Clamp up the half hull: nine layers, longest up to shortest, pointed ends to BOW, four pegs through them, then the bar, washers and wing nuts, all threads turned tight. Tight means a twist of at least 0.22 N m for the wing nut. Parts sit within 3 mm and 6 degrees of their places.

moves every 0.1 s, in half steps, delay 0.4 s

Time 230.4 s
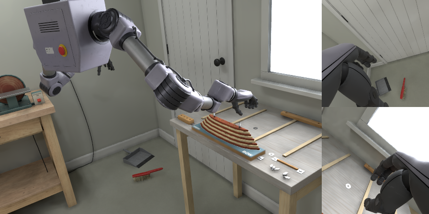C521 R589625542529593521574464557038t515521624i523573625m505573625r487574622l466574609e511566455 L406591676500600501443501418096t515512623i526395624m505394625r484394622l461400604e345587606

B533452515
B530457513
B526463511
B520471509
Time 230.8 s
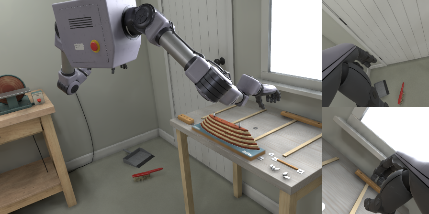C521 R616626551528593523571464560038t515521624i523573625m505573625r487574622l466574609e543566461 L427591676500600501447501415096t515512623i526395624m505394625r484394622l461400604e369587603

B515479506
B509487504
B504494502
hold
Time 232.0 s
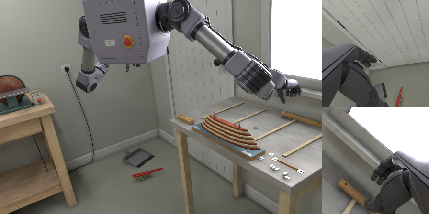C521 R640627560527593524569464563038t515521624i523573625m505573625r487574622l466574609e568568467 L445591677500600501451501413096t515512623i526395624m505394625r484394622l461400604e390587602

R543576519
R546556522500502500500
R550538524
R547528524497500502500
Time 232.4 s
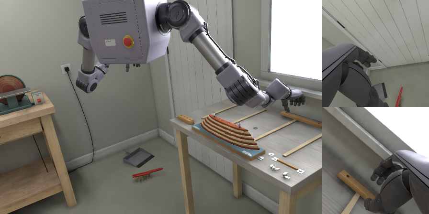C521 R647643562527593524570464561038t515521624i523573625m505573625r487574622l466574609e562583482 L444591677500600501451501413096t515512623i526395624m505394625r484394622l461400604e390588602

R544526524493500508500
R531524516484500525500
R519522511475500540500
R511514507477500539500
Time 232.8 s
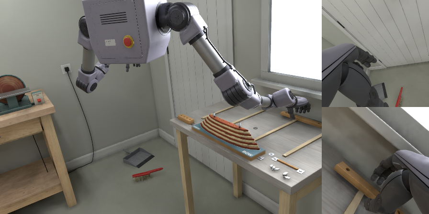C521 R657653567526594523571465561038t515521624i523573625m505573625r487574622l466574609e564587500 L444591677500600501451501413096t515512623i526395624m505394625r484394622l461400604e390587602

R507510505482500529500
R501508502488500517500
hold
hold
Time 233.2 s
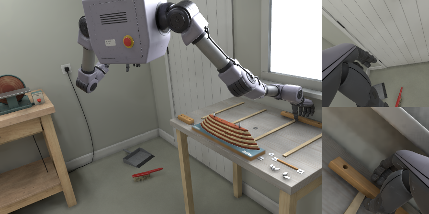C521 R661658570505599511576489564038t515521624i523573625m505573625r487574622l466574609e573582513 L445591677500600501451501413096t515512623i526395624m505394625r484394622l461400604e390587602

R499500498500500500500
hold
hold
Rt500501500i500499500m500499500r500498500l500498500
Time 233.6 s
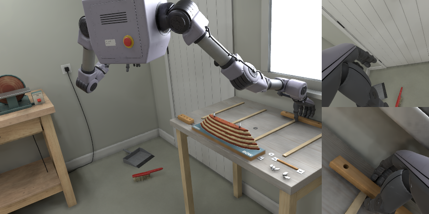C521 R660659570497600506577498564038t515521624i523573625m505573625r487574622l466574609e576580519 L444591677500600501451501413096t515512623i526395624m505394625r484394622l461400604e390587602

Rt500504500i500496500m500495500r500495500l501495500
Rr500495500
Rt500504500i500496500m500495500r500495500l501495500
Rt500504500i500496500m500495500r500495500l501495500
Ri500496500m500495500r500495500l501495500
Rt500503500i500496500m500495500r500494500l501495500
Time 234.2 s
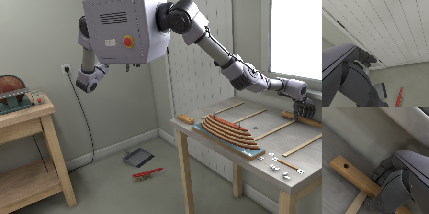C521 R660659570497600506577498564033t515523624i523571625m505570625r487571622l467571609e576580518 L444591677500600501451501413096t515512623i526395624m505394625r484394622l461400604e390587602

Rt500504500i500496500m500495500r500494500l501495500
Rt500499500i500496500m500499500r501494500l501495500
Ri500495500m500501500r501494500l501495500
Rt501517495i499493498m500496498r500497499l501497500
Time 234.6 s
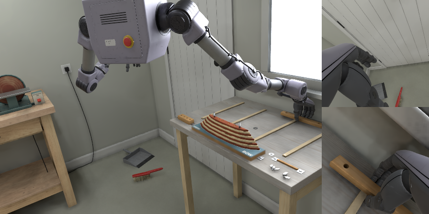C521 R660659570498600506577498564024t515527624i522566625m505564625r488565622l468565609e576580518 L444591677500600501451501413096t515512623i526395624m505394625r484394622l461400604e390587602

Rt503535486i499486494m500491496r500497499l500499500
R499500498t506546477i498480491m500487495r500498499
R488492492t505543478i498478490m500488495r501493497
R472484484t505542479i498477490m500487494r501492497l500499500
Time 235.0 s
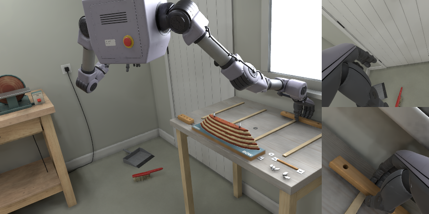C521 R660659570498600506577498564023t515525624i522562626m505563625r488558622l469559609e576580518 L444591677500600501451501413096t515512623i526395624m505394625r484394622l461400604e390587602

R455476472t505541479i498476490m500486494
R441468468
R429454465
R416446472500498500500
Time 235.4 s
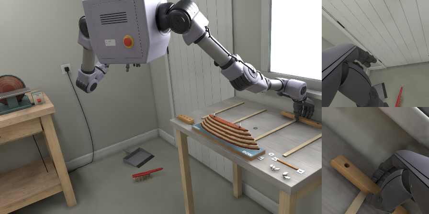C521 R659658569498600506577498564018t515530623i522564625m505562625r488560622l469559609e574582512 L445591677500600501451501413096t515512623i526395624m505394625r484394622l461400604e390587602

R403448487500496500500
R394456502498494501500
R391462510498494501500
R392462512497494500500
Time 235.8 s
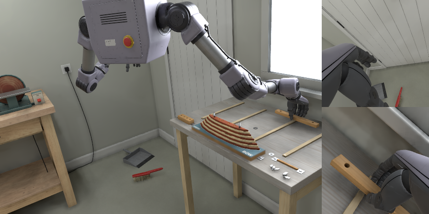C521 R646650562498600505577498564018t515530624i522563625m505562625r488560622l470558609e568581488 L444591677500600501450501413096t515512623i526395624m505394625r484394622l461400604e390587602

R391462510497494500500
R391462510497494500500
R391462510
R392464512497494500500
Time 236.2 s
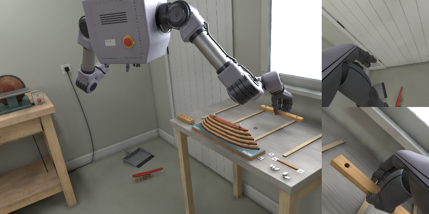C521 R624640562499600504574498567018t515530624i522563625m505562625r488560622l470558609e561579475 L444591677500600501451501413096t515512623i526395624m505394625r484394622l461400604e390587602

R392464512497494500500
R395464512497494500500
R413470510
R435478508498496501500
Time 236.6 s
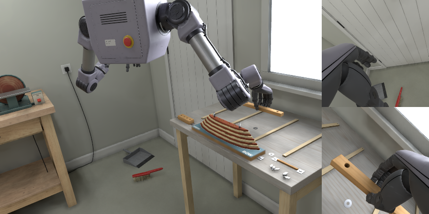C521 R601632564500600502572499569018t515530624i522563625m505562625r488560622l470558609e547583471 L444591677500600501451501413096t515512623i526395624m505394625r484394622l461400604e390587602

R465488505
R490498503498498501500
R501500502
hold
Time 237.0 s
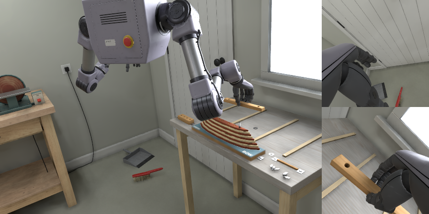C521 R581625565501600501570499571018t515530624i522563625m505562625r488560622l470558609e524592477 L444591677500600501451501413096t515512623i526395624m505394625r484394622l461400604e390587602

hold
Rt505541479i498477490r501491496
B498504495
B493514481
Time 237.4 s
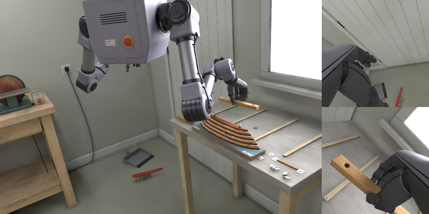C521 R579625566500600500569500572018t515530624i522563625m505562625r488560622l470558609e522593479 L445591677500600501451501413096t515512623i526395624m505394625r484394622l461400604e390587602

B486528463
B481539448
B480543444
B482537451
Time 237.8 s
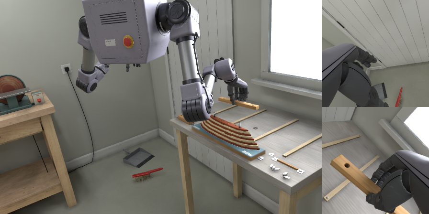C521 R578624565500600500570500572018t515530624i522563625m505562625r488559622l470558609e519593478 L445591677500600501450501414096t515512623i526395624m505394625r484394622l461400604e389587603

B488525466
B495509487
hold
hold
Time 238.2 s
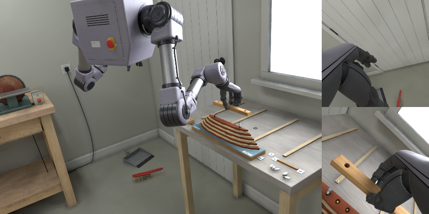C521 R564625550500600500579500561018t515530624i522563625m505562625r488559622l470558609e492593472 L448591680500600501438501422096t515512623i526395624m505394625r484394622l461400604e382588616

hold
hold
hold
R501508502500496497500
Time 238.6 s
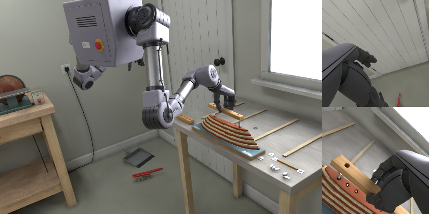C521 R560624546500600500582500558018t515530624i522563625m505562625r488559622l470558609e488593472 L450591681500600501435501424096t515512623i526395624m505394625r484394622l461400604e382587618

R500516503501492494500
hold
R498504501502496499500
hold
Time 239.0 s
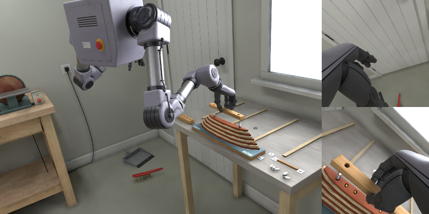C521 R560625546501600500581499559018t515530624i522563625m505562625r488559622l470558609e488593472 L449591681500600501435501424096t515512623i526395624m505394625r484394622l461400604e382587618

R500500500500500500500
hold
hold
R503510500
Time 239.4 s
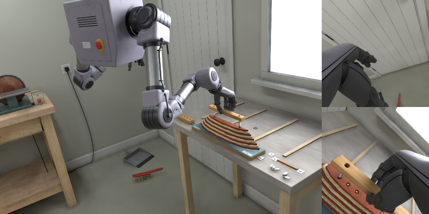C521 R560627547502600501579498561018t515530624i522563625m505562625r488559622l470558609e487592471 L449591681500600501435501424096t515512623i526395624m505394625r484394622l461400604e382587618

R504520502
R502520503
R501514502
R500512500
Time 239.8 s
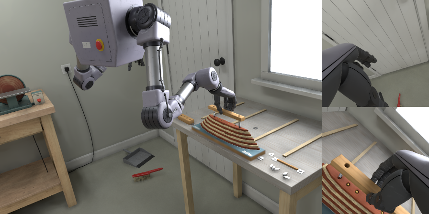C521 R560628547502600501579498561018t515530624i522563625m505562625r488559622l470558609e487592471 L449591681500600501435501424096t515512623i526395624m505394625r484394622l461400604e382587618

R500510500
R500506500
hold
hold
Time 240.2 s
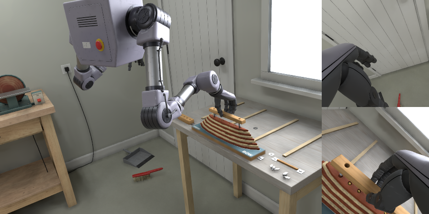C521 R560631547502600501579498561018t515530624i522563625m505562625r488559622l470558609e486593472 L449591681500600501435501424096t515512623i526395624m505394625r484394622l461400604e382587618

hold
R503506500498500501500
R504512502498500504500
R505516503497500505500
R504514502
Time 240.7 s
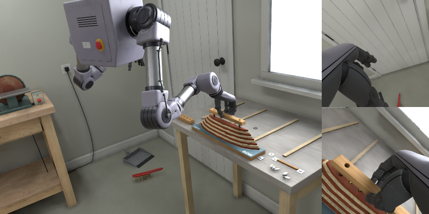C521 R560632547502600501579498561018t515530624i522563625m505562625r488559622l470558609e485593472 L449591681500600501435501424096t515512623i526395624m505394625r484394622l461400604e382587618

R504516502
R503516500
R500514500502500496500
R496516498503500495500t505542479i498479491r500494497
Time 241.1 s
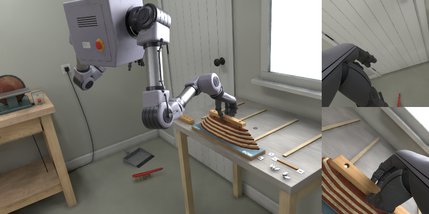C521 R561635547499600499579501561018t515529624i522563625m505561625r488559622l470558609e487593473 L449591681500600501435501424096t515512623i526395624m505394625r484394622l461400604e381587618

hold
R498516497502500499500t506543478i498478491m500489495r500495498
hold
hold
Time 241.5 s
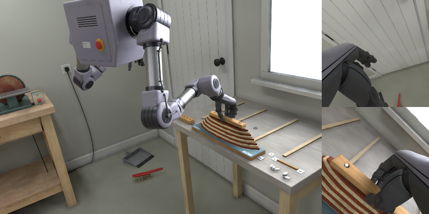C521 R561636547502600500579498561017t515529624i522562625m505560624r488558621l470558609e485593473 L449591681500600501435501424096t515512623i526395624m505394625r484394622l461400604e381587618

R497510500
R497506500
R497504500
R497502500
R497506500
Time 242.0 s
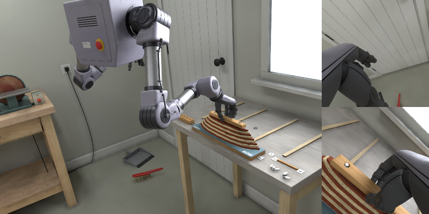C521 R561636547503600501579497561017t515529624i522562625m505561624r488559621l470558609e484593473 L449591681500600501435501424096t515512623i526395624m505394625r484394622l461400604e381587618

R499508498
R499512498
R497516500
hold
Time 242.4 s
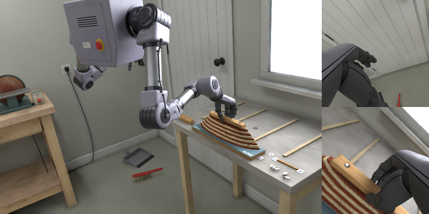C521 R561636547503600501579497561018t515529624i522563625m505561625r488559621l470558609e484593473 L450591681500600501435501424096t515512623i526395624m505394625r484394622l461400604e382587618

hold
hold
R499510498
R496506498
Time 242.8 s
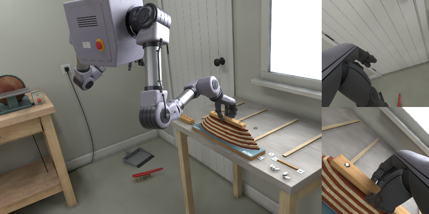C521 R561636547503600501579497561017t515529624i522563625m505561624r488559621l470558609e484593473 L450591681500600501435501424096t515512623i526395624m505394625r484394622l461400604e382587618

R496504498
R496504498
hold
hold
R497500500
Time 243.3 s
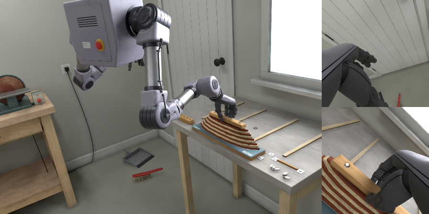C521 R560636547502600501579498561018t516530624i522563625m505561625r488559622l470558609e484593472 L449591681500600501435501424096t515512623i526395624m505394625r484394622l461400604e382588618

hold
R499502498
R499504498
R500508500
R500510500
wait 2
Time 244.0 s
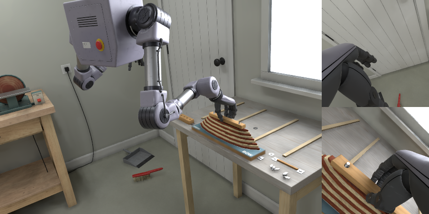C521 R560637547503600501579497561018t516530624i522563625m505562625r488560622l470558609e484593472 L449591681500600501435501424096t515512623i526395624m505394625r484394622l461400604e382587618

Rt503533486i499482493m500490496r500495498
Rt501512497i500494498m500497499r500498500
Rt500499500i500501500m500501500r500501500
Rl500501500
Ri500501500m500501500r500501500l500502500
Rt500500499r500501500
Rt500498500i500502500m500503500r500503500l499504500
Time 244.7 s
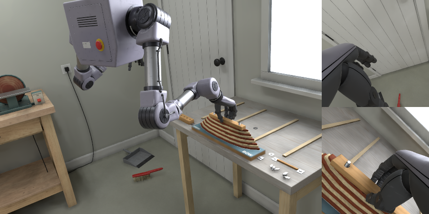C521 R560638547503600501579497561019t515529624i522564625m505562625r488560622l470558609e484593473 L449591681500600501435501424096t515512623i526395624m505394625r484394622l461400604e382587618

Rt500493500i501507500m500507500r499508500l498507500
Ri501507500m500507500r499509500l498511500
Rt500497500i500504500m500504500
R500498500t500501500i500499500
